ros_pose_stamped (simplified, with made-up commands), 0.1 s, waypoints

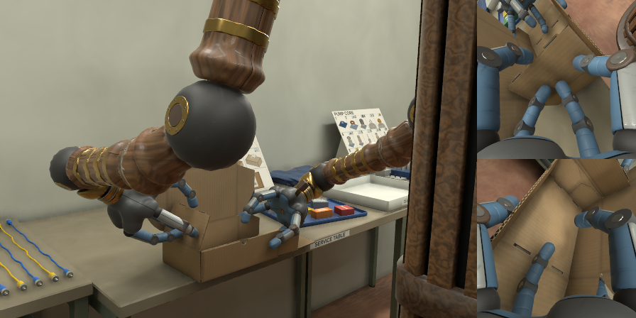R 498 -63 49, 5 91 -41, 100 -5 0, 156, tips 0 -82 180, 50 0 179, 5 93 180, -18 1 178. L 506 160 115, -1 -82 -58, -100 0 1, 54, tips 0 47 179, 60 0 179, 0 -26 179, -12 0 179. Base. Camera -329 709 442, 74 -65 -17, -66 -75 0
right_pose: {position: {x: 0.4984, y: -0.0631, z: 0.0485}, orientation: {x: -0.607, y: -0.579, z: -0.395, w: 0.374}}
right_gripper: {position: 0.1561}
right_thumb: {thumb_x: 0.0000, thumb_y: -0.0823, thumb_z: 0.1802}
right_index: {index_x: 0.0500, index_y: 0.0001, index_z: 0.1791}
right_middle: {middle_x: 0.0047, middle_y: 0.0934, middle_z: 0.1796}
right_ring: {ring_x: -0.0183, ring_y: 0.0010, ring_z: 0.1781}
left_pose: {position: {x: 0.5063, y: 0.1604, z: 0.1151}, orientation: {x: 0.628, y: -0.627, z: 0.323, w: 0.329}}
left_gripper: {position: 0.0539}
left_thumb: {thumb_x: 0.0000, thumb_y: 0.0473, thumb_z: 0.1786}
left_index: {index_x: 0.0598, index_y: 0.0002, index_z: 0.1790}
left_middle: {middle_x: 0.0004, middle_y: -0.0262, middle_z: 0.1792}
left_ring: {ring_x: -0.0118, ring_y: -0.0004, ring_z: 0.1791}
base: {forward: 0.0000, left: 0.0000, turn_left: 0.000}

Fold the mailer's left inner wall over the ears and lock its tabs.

right_pose: {position: {x: 0.4977, y: -0.0622, z: 0.0446}, orientation: {x: -0.600, y: -0.573, z: -0.402, w: 0.387}}
right_gripper: {position: 0.1562}
right_thumb: {thumb_x: 0.0000, thumb_y: -0.0795, thumb_z: 0.1803}
right_index: {index_x: 0.0497, index_y: 0.0001, index_z: 0.1784}
right_middle: {middle_x: -0.0050, middle_y: 0.0970, middle_z: 0.1777}
right_ring: {ring_x: -0.0263, ring_y: -0.0014, ring_z: 0.1792}
left_pose: {position: {x: 0.5095, y: 0.1543, z: 0.1054}, orientation: {x: 0.682, y: -0.607, z: 0.283, w: 0.293}}
left_gripper: {position: 0.0586}
left_thumb: {thumb_x: 0.0000, thumb_y: 0.0468, thumb_z: 0.1791}
left_index: {index_x: 0.0601, index_y: 0.0002, index_z: 0.1791}
left_middle: {middle_x: 0.0009, middle_y: -0.0316, middle_z: 0.1787}
left_ring: {ring_x: -0.0123, ring_y: -0.0005, ring_z: 0.1782}
base: {forward: 0.0004, left: 0.0000, turn_left: 0.000}
